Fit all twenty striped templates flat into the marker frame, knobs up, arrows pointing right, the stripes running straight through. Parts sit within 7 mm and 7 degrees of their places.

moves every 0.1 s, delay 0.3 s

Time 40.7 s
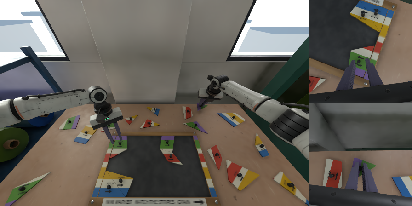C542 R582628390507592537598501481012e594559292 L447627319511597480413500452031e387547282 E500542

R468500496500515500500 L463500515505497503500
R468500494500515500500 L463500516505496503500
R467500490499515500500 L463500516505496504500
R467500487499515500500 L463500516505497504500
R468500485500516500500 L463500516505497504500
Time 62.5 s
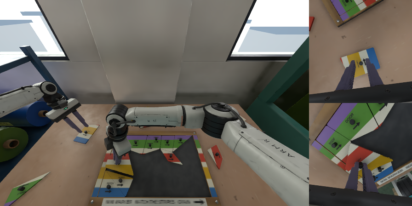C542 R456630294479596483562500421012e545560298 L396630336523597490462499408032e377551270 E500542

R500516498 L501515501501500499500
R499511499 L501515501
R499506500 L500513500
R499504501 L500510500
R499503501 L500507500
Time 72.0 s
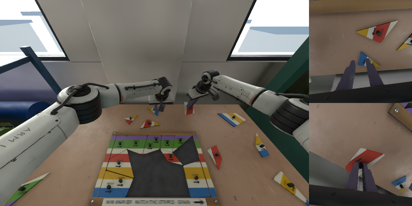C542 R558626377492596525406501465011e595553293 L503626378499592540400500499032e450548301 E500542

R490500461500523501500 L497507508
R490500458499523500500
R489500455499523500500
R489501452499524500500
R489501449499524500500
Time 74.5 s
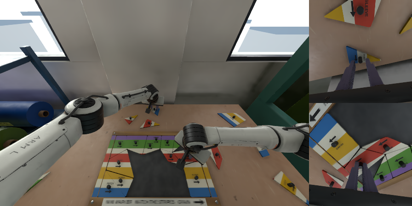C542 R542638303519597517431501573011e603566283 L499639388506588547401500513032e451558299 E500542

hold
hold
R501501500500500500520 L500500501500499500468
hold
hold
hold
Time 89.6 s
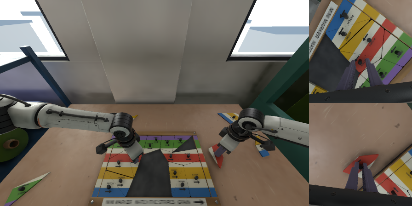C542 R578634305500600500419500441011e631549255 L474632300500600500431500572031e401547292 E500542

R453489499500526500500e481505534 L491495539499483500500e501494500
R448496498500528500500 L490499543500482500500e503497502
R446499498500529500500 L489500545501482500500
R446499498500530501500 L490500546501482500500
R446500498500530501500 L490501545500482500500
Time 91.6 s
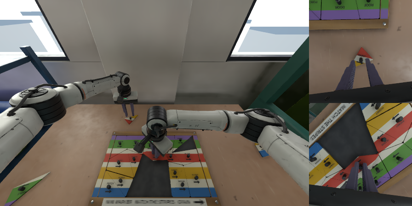C542 R500632302499600499434500575011e576565296 L458632365499600500401499487031e424549300 E500542

R499511499 L499514501
R500507501 L500513500
R501504503 L500510499
R501502503 L500506500
R501502501 L500504500
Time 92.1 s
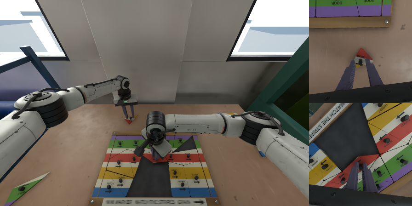C542 R500637302500600499433501574011e575568296 L457638365500600500401500487031e424553300 E500542

hold
L500501500
hold
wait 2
R500500500500500500520 L500500500500500500469
hold
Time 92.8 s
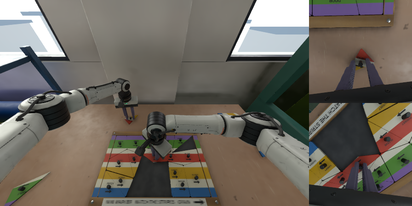C542 R501638302500600499433501574011e575568296 L458641365500600500401500487031e425554299 E500542

hold
hold
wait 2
R500494500 L500494500
R501484500500499500500 L500483500
R506476501500498500500 L501475497500496500500
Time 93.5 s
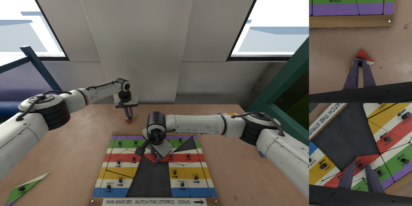C542 R501638302500600499433501574031e575568296 L458641365500600500401500487011e425554299 E500542

R513474501500496500500 L503473493500490500500
R524479502500492500500 L505477488500484500500e487483500
R535488503500489500500e532486494 L507482483499477500500
R542495504500487499500 L508488479499472500500
R546499505500485499500 L509495477499469500500
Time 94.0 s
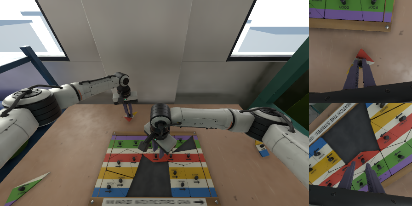C542 R505628303500600500430500571031e578564296 L459630363500600501403500477011e421550299 E500542

R548500505499484500500 L509499476500468500500
R549501504499484500500 L510500475500467500500
R548500505500485500500 L509500476499467499500e491496497
R548500505500485499500 L509500476499467499500
R548500505500484499500 L509500476499467500500
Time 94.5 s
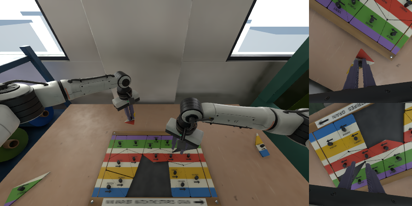C542 R532626305500600500412500547031e604557286 L464625349499600501434501425011e411544297 E500542

R548500504500484500500 L510500476499467500500
R549500505500485500500 L510500476500467500500
R548500505500485499500 L509500476500467500500e497497499
R548500505500484499500 L509500476499467500500
R548500505500484500500 L509500476499467500500
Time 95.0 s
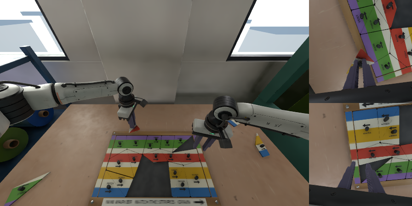C542 R558626308500600500402500519031e622552269 L469626336500600501491501400011e407544295 E500542

R548500505500484500500 L509501476499467500500
R548500505500484500500 L510500476500467500500
R548500505500484499500 L510500477500468500500
R549500504500484499500 L510500476499468499500e500501500
R549500505500485500500 L509500476499467499500e500500500
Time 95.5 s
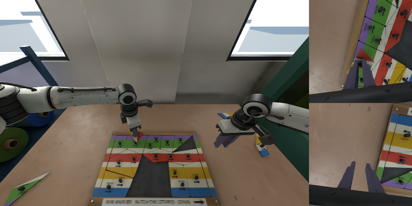C542 R585626311500600500401500489031e632547253 L474626323499600501551501414011e406544295 E500542

R548500505500485500500 L509500476500467500500e502500501
R548500505500484499500 L509500476500467500500
R548500505500484499500 L509500476499467500500
R548500505500484500500 L510500476499467500500
R549500505501484500500 L510500476500467500500
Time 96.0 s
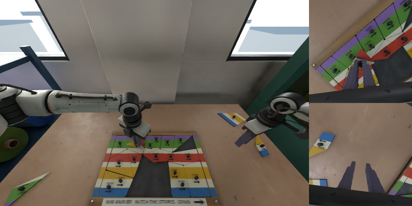C542 R609626313500600500407500464031e634545245 L479626311500600501589501454011e407544295 E500542

R547501504501485499500 L510502477500468500500
R544504504500485499500e500497504 L508506478499470499500
R537509504500487499500 L507511481499475499500
R528513504500491499500 L506515486500481500500e506510501
R517514502500494499500 L503514491500488500500e507505501
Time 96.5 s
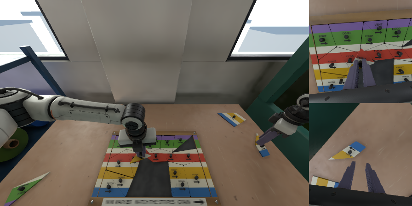C542 R637626316499600500423499436031e635544243 L485627297500600500598500520011e410548296 E500542

R508507501 Le502502500
L500501499
L500500500500500500500
L500500500
hold
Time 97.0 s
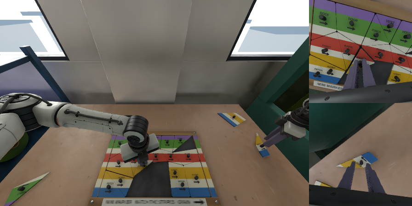C542 R646631317500600500430500429031e634545245 L486632293500600500592500538011e412551296 E500542

R500504500 L500504500
R500510499500501501500 L500512500500499500500
R500515498 L500515499
R500516499 L500511500
R499513499 L499506500
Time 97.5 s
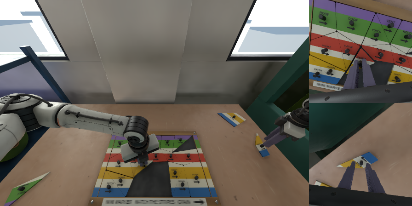C542 R646633317500600500429500429031e634545246 L486634293500600500592500539011e413553296 E500542

R499510500 L499503501
R500507500 L499502502
R500504501 L500502501
R500502501 L500502500
hold
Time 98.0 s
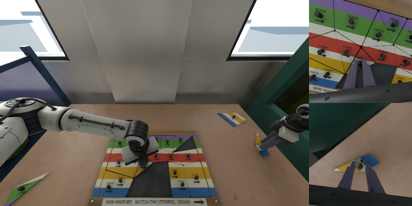C542 R646640317500600500429500429031e634547247 L486638293500600500592500539011e412555296 E500542

hold
R500500500500500500469 L500501500500500500520
hold
hold
hold
hold
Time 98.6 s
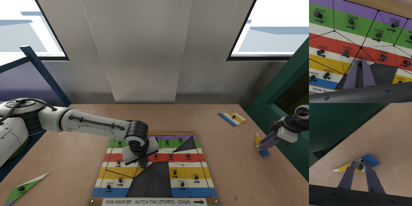C542 R646640317500600500429500429031e634547247 L486638293500600500592500539015e412555296 E500542

L500499500
R500498499 L500497500
R500488499 L499489500
R497478500 L498479500500501500500
R489474498500501500500 L492474499499504500500
R479475495 L484475497498507500500
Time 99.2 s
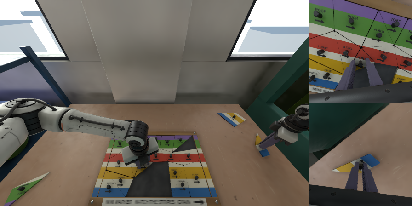C542 R646640317500600500429500429012e634547247 L486638293500600500592500539031e412555296 E500542

R467479492500501500500 L474483495498511499500
R456485489499502500500 L466492494497515499500
R450492488499502501500 L461497493496518500500e464491480
R447498488500502501500 L459499493496519500500e465491477
R446501486500502501500 L458500493496518500500e466493474
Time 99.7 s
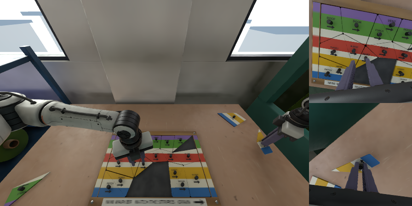C542 R634627314500600501428501430012e636543240 L477626292501600498597500526031e400548291 E500542

R445501486499502501500 L458501492496518501500e467493473
R445500487499502501500 L458500492496519501500
R446500487500502501500 L458500493496519501500
R446500487500502501500 L458500493496519501500
R446500487500502501500 L458500492497519502500
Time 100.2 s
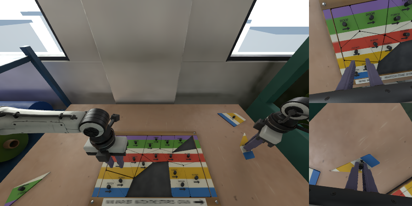C542 R605626307500600500425500433012e636544240 L454626287499600490600500491031e381544276 E500542

R446501487499502500500 L458500492497519502500
R446500487499503500500 L458500493496519502500
R446500488 L458500493496519503500
R446500487500502501500e481508538 L458500493497519503500
R446500487500502501500 L458500493498519503500
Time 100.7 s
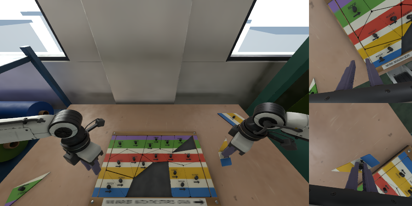C542 R575626299500600500423500436012e631548253 L431626283493599485590499456031e369543259 E500542

R446500487500502500500 L458500493498519503500
R446500487500503500500 L458500493497519503500
R446500487 L458500492497519503500
R446500487500502501500 L458500492498519504500
R446500487500502501500 L458500493498519504500
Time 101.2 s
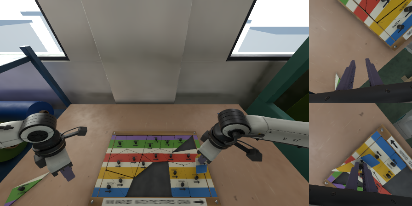C542 R546626292501600500420500440012e616554276 L408626279483597484569500427031e363542241 E500542

R446500487500502501500 L458500493498519504500
R446500487500502501500e444509525 L458500493499519504500
R446500487500502501500e442506520 L459500492499519504500
R446501487500502501500 L459500492499519504500
R449504488500502501500 L460501493499518504500
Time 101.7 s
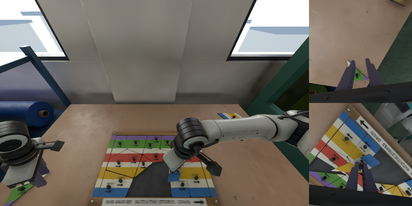C542 R516626285500600500418500443012e587562294 L385626275472595488539500408031e361541222 E500542

R453508489500502501500 L463503494499516503500
R463513491500502501500 L472508496500513503500
R474515494e485506499 L481513497500510502500e504507484
R487510497e488505498 L490510498500505501500
Le500503497
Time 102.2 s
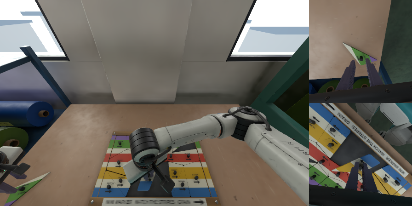C542 R488629278500600500416500446012e559566298 L364627271464593497507499400031e364538206 E500542

hold
hold
R500507500 L500507500501500500500
R500514499500500499500 L500514500
R500513498 L500516500
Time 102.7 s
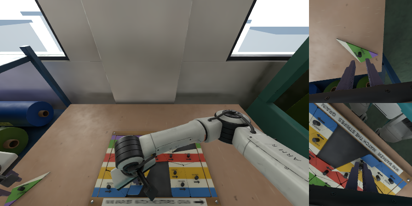C542 R483632277499600500415499447012e556567297 L360630270463593499500499400031e364540204 E500542

R499508499 L501514500
R497505500 L500511500
R496503499 L500509500
R497502498 L500506501
R499502499 L500503500
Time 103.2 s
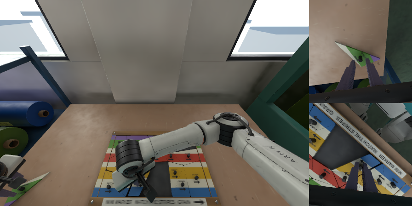C542 R483637276500600500415500447012e556569296 L360636270463593500500500400031e363540207 E500542

hold
hold
hold
R500500500500500500520 L500500500500500500469
hold
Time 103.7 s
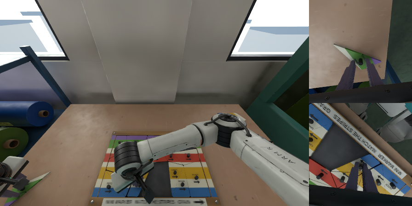C542 R482638276500600500415500447012e554570296 L360639270463593500500500400031e363540208 E500542

hold
hold
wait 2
R500498500 L500498500
R500489500 L501489500
R502479502 L504479501500498500500
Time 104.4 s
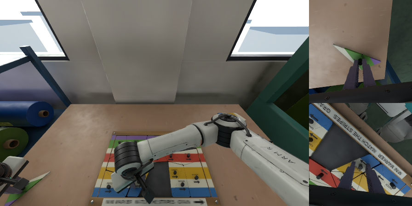C542 R482638276500600500415500447032e554570296 L360639270463593500500500400011e363540208 E500542

R510474506501501501500 L512474503500494500500
R520475512501502501500 L523475506500490501500
R532484519502502501500 L538481510500484501500
R542493525502503501500 L550488513500479500500
R548497529503504501500 L557494514499475500500
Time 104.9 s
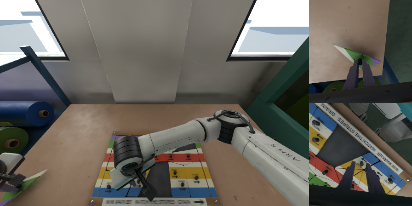C542 R485629278499600501415500448032e560565298 L364630271463593498506501400011e363540209 E500542

R550499530503504501500 L560498515499473500500
R551501531503504501500 L561501515500473499500e513500574
R552501531503504501500 L562501515501473499500e520498568
R552500531503504501500 L562500515501473499500e526501562
R551500531503504501500 L562501515500473499500e529505555
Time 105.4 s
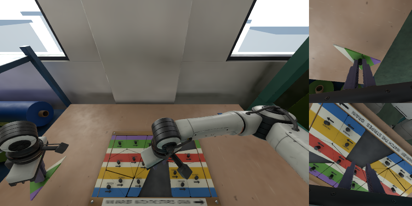C542 R509626293496600506412500453032e590560293 L393626279466592482548501412012e364542245 E500542

R551500530504504501500 L562501516500472499500e530504548
R552500530504504501500 L562501516501472499500
R552500531504504501500 L562500516501473499500
R551500531503505501500 L563500515501473499500
R551500530503505501500 L562501516501473499500
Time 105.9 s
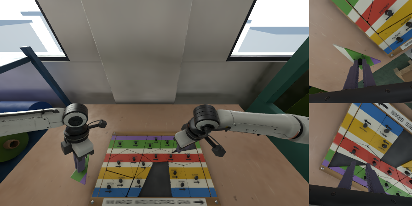C542 R538626309494599513408500460032e615555277 L427626287479592468585501447012e380544275 E500542

R551500530504504501500 L561501516501473499500e532506524
R552500531504504501500 L562501516501472499500e533504522
R552500531504504501500 L562500517501472499500e532503519
R551500531504504501500 L562500517501473499500
R551500530504504500500 L562501517501473499500
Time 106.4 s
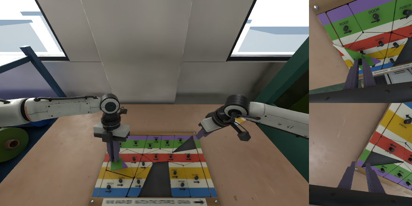C542 R566626327493598519405500468032e627551262 L461626295497593462600502495012e399548291 E500542

R552500530504504500500 L561501517501473499500
R551500531504505501500 L561501518502472499500
R551500531504505501500 L562501518502472499500e535501509
R551500531504504500500 L562500517502473499500
R551500531504504500500 L561500518502473499500
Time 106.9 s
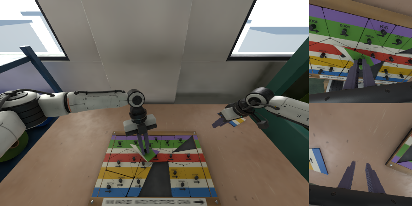C542 R594626344493596526403499475032e629550258 L495626304515593465590502544012e419551299 E500542

R551500530504504500500 L561501518501472499500
R549501529504504500500 L558503517501474499500
R544503528504504500500 L553506516502476499500e541500499
R534509522503503499500 L542511514502481499500
R524514515502502499500 L529514511502486499500
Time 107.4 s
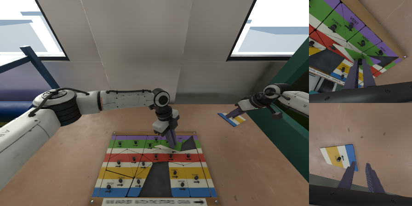C542 R623626361493594533402499483032e625552265 L529626312530593477556502583012e442552301 E500542

R512510509 L514511507
R503503504501501499500
L499501502
L499501501500499500500
R499501500
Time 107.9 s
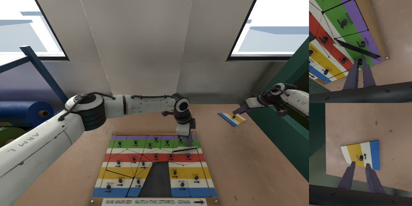C542 R637630369494593537401499486032e618555274 L546631317535593487534500594012e453554299 E500542

L499500501
hold
hold
R500507500 L499506500
R501513500 L499512500501501500500
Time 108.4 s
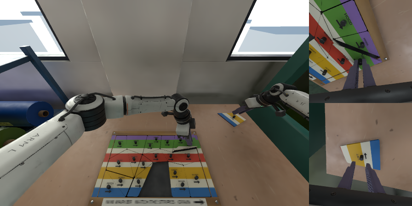C542 R636630369495593537401500487032e618555273 L546631317535593487533500594012e453554300 E500542

R500515500 L500511500
R500514500 L500506500
R500512499 L500505500
R500509500 L500506500
R500505501 L500505500
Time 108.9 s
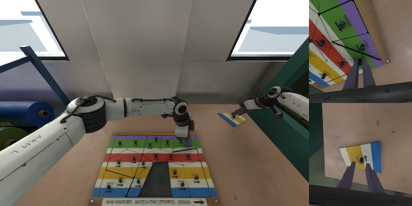C542 R637635369495593537401500487032e617557274 L545635317535593488534500594012e453556299 E500542

R500503500 L500503500
hold
R500500500
hold
hold
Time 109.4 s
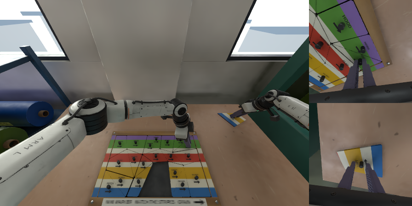C542 R637639369495593537401500487032e615559275 L546637317535593488534500594012e454557299 E500542

R500500500500500500468 L500501500500500500520
hold
hold
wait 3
R500498500 L500498500
R500489499 L500488500
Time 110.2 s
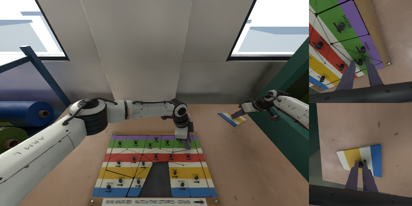C542 R637639369495593537401500487012e615559275 L545637317535593488534500594032e454558299 E500542

R498478498501499500500 L497478500
R491473494501497500500e516484485 L490474499e486482507
R482474489500496500500 L482475498500500501500
R472480482500494501500 L470483497500500502500
R464488476499491501500 L461491496501500503500
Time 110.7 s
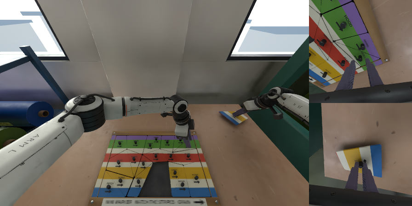C542 R635632368495593538401501485012e620555271 L543630317535593488534499594032e450553300 E500542

R458494473499490501500 L455495496501500504500
R455499471499489501500 L452496495500500504500e460490499
R455501470500489501500 L451496495500500504500e461489497
R454500470500489501500 L452496495500500504500e460489494
R454500471499489500500 L452496495501500504500e462489492
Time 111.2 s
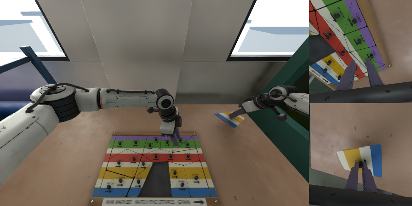C542 R618626357490593536404501472012e628551260 L525624315531595490533499594032e435548302 E500542

R455501471499489500500 L451497495501501504500e461492489
R455500471499489501500 L451497495500501504500e462492487
R455500470500488501500 L452496495500500504500e464491486
R455500470500488501500 L452496495501500504500e466492483
R455500471499489501500 L451496495501500504500e465493480
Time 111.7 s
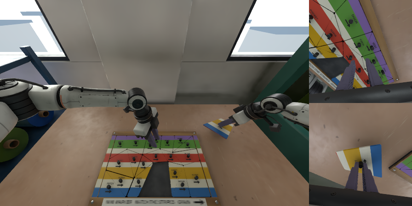C542 R593626340483593533412501453012e632549250 L498622312525597492534499594032e413542298 E500542

R455500471499489500500 L451496495501500504500e467494478
R455500471500489500500e498503506 L451496495500500504500e467494477
R455500471500490500500 L452496495500500504500e469495474
R455499471500489501500 L452496495501500504500e472495473
R455501471499489501500 L452497495501500504500
